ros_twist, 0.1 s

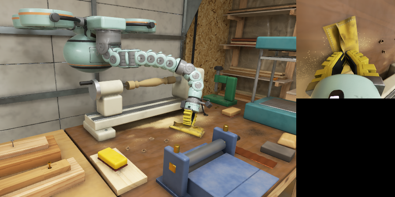R 683 186 29, 19 -41 -89, 19 -87 45, 0. Camera 1260 -514 405, -76 59 -28, 61 79 3

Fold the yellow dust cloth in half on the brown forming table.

twist: {linear: {x: -0.015, y: 0.026, z: 0.001}, angular: {x: 0.07, y: 0.00, z: -0.04}}
gripper: {position: 0.000}
